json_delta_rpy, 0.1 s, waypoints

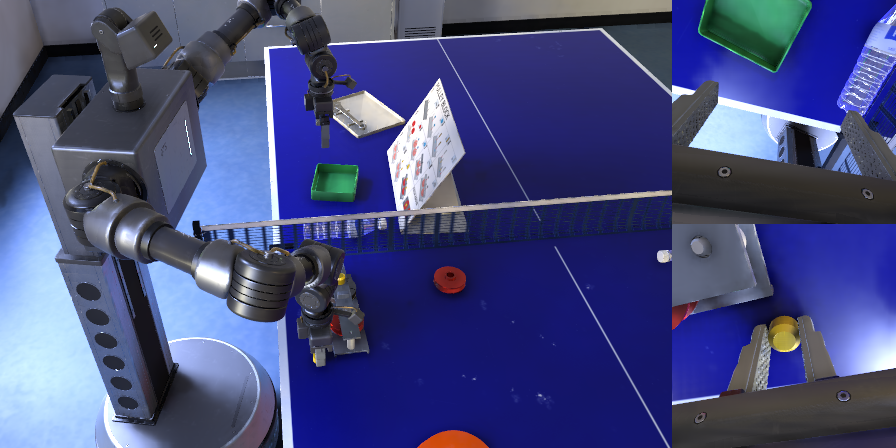R 474 -221 17, 0 0 -100, 26 -96 0, 26. L 402 378 236, -1 0 -100, 27 -96 0, 110. Camera 641 -1153 1160, -10 77 -63, 99 12 -1

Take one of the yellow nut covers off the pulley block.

{"right": {"position": {"x": 0.2, "y": 0.5, "z": -1.8}, "rotation": {"roll": 0.3, "pitch": 0.2, "yaw": 0.5}, "grip": 0.36}, "left": {"position": {"x": -0.1, "y": 0.1, "z": 0.2}, "rotation": {"roll": 0.0, "pitch": 0.0, "yaw": 0.8}}}
